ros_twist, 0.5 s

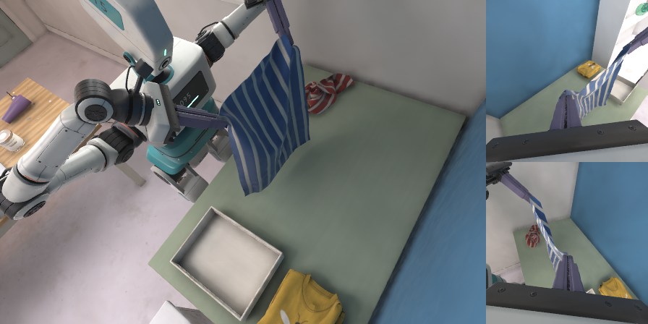R 405 -83 497, 42 59 -69, 82 -57 0, 2. L 407 208 496, 63 -44 -64, -57 -82 0, 2. Base. Camera 770 -321 1004, -43 30 -85, 80 57 -20

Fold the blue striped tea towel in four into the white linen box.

right_twist: {linear: {x: -0.017, y: -0.009, z: -0.012}, angular: {x: -0.03, y: 0.02, z: -0.02}}
right_gripper: {position: 0.000}
left_twist: {linear: {x: -0.015, y: 0.003, z: -0.011}, angular: {x: 0.04, y: 0.06, z: 0.02}}
left_gripper: {position: 0.000}
cmd_vel: {linear: {x: 0.000, y: 0.000}, angular: {z: 0.000}}
